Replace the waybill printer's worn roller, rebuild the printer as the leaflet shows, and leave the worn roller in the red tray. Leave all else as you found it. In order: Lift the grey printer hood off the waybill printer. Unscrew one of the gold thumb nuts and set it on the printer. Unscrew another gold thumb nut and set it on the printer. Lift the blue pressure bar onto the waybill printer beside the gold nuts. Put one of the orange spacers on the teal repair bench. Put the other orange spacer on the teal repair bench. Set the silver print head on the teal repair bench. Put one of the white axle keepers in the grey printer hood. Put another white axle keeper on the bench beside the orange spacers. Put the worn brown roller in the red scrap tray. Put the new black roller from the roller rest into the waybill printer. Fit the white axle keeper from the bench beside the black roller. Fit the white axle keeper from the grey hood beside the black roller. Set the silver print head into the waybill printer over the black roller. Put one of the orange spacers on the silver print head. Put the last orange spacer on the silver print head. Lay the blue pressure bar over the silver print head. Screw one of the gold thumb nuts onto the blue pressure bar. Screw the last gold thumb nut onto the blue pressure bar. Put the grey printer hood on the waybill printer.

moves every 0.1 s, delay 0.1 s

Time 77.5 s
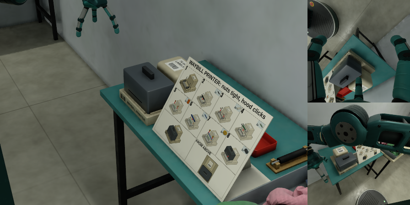C534 R445684658500600500575500566148t500416653i573542653m427542653e436606611

hold
R500497500
R500491500e500490500
R500482500e500482500
R500476499e500477500
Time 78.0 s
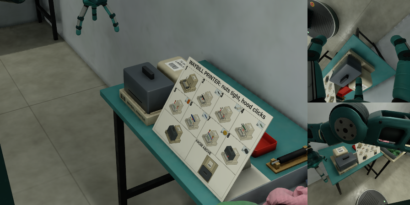C534 R445683658500600500575500566148t500416653i573542653m427542653e436604611

R500474499e500475500
R500476499e500477500
R500480500e500479500
R500486500e500486499
